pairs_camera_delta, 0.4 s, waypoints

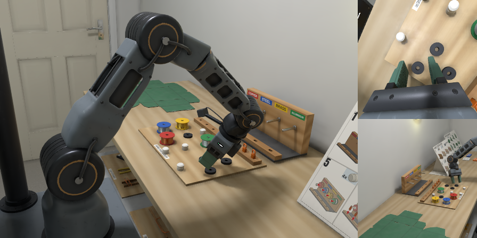R 90 115 974, -48 71 52, 43 -33 84, 48. Base. Camera 1314, 2 -93 -37

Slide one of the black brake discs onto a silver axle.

position x=-3 y=+23 z=+7 rotation rx=+0.0 ry=+0.0 rz=+0.1 | base forward=+0 left=+0 turn_left=+0.0
